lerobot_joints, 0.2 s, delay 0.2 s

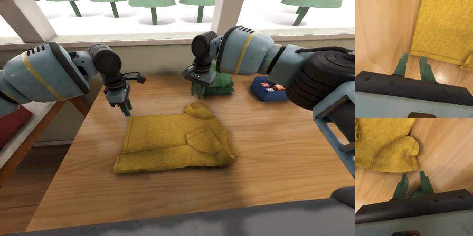R joints 128 18 -97 61 97 -87 -96, 648 -137 63, 0 0 -100, 65 76 0, 28. L joints 124 32 -89 87 91 -91 -34, 577 167 58, 0 0 -100, -100 0 0, 29. Torso joints 321. Base. Head -5 50. Camera 218 -7 417, 64 -6 -77, -9 -100 0
{"right_j1.pos": 128.0, "right_j2.pos": 17.9, "right_j3.pos": -97.1, "right_j4.pos": 61.4, "right_j5.pos": 97.2, "right_j6.pos": -87.4, "right_j7.pos": -96.4, "right_grip.pos": 26, "left_j1.pos": 123.7, "left_j2.pos": 32.0, "left_j3.pos": -89.3, "left_j4.pos": 87.4, "left_j5.pos": 90.5, "left_j6.pos": -91.3, "left_j7.pos": -34.4, "left_grip.pos": 26, "t1.pos": 320.9, "forward.pos": 0.0, "left.pos": 0.0, "turn_left.pos": 0.0, "pan.pos": -5.1, "tilt.pos": 50.1}

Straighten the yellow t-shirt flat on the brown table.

{"right_j1.pos": 126.6, "right_j2.pos": 17.6, "right_j3.pos": -97.4, "right_j4.pos": 61.6, "right_j5.pos": 96.7, "right_j6.pos": -86.5, "right_j7.pos": -97.0, "right_grip.pos": 26, "left_j1.pos": 123.0, "left_j2.pos": 32.0, "left_j3.pos": -90.5, "left_j4.pos": 87.6, "left_j5.pos": 90.0, "left_j6.pos": -89.7, "left_j7.pos": -34.2, "left_grip.pos": 26, "t1.pos": 322.6, "forward.pos": 0.0, "left.pos": 0.0, "turn_left.pos": 0.0, "pan.pos": -5.1, "tilt.pos": 50.1}
